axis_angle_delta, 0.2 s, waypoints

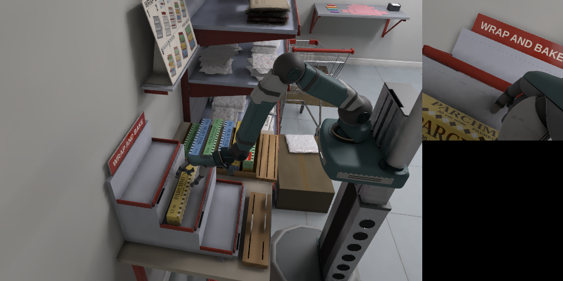R 657 241 1035, 50 40 -77, 84 0 54, 33, tips 15 13 124, 15 80 125, 6 43 74. Base. Camera 407 986 1845, 15 -77 -62, -98 -19 -1

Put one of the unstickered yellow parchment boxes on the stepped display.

position: -0.2 0.4 0.0; rotation: 0.70 0.00 0.71 0.7; gripper: 3.3; thumb: 0.0 0.0 0.0; index: 0.0 0.0 0.0; middle: 0.0 0.0 0.0
base: 0.0 0.0 0.0
